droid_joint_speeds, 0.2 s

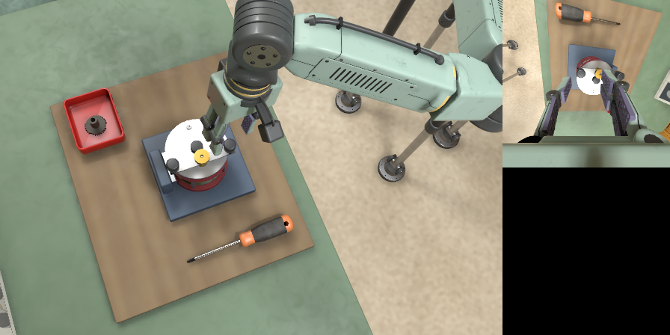R joints -57 107 72 85 -101 -102 58, 776 111 1002, 14 2 -99, 99 0 14, 51. Torso joints 588. Base. Camera 941 377 1752, -21 -25 -95, -88 48 7

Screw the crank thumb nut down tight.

[-0.58, 0.10, -0.31, 0.81, 0.01, 0.18, -1.19, 0.28, 0.001, 0.000, 0.000, 0.00]
